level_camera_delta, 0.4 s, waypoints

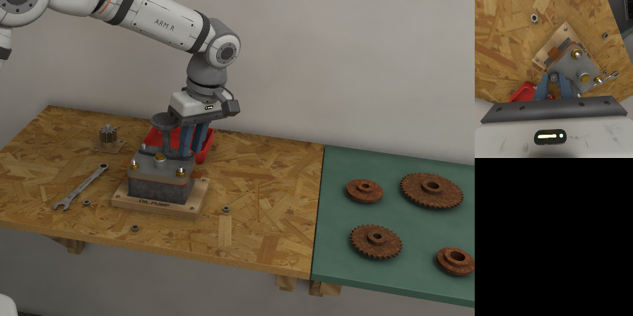R -58 582 955, -19 98 3, -76 -12 -64, 20. Camera 685, 3 53 85, 100 -6 0

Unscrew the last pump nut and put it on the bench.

R500500500480604504491
